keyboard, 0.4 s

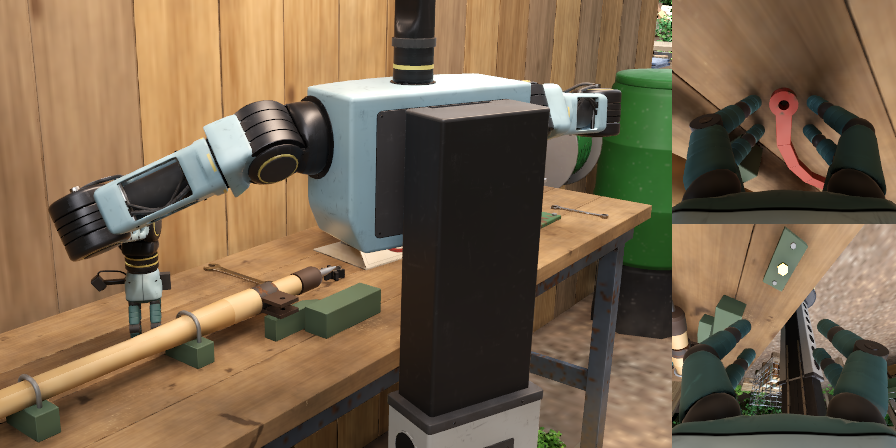R 201 499 1643, -6 94 -34, 98 0 -17, 68, tips 19 -42 131, 19 42 131, -19 42 131, -19 -42 131. L -349 666 1440, 0 100 0, -19 0 98, 46, tips 19 31 131, 19 -31 131, -19 -31 131, -19 31 131. Base. Camera 681, 0 30 96, 100 0 0

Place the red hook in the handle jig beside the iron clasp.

R> x1 L> x34 thumb 0 -15 1 index 0 14 0 middle 0 15 -1 ring 0 -15 -1
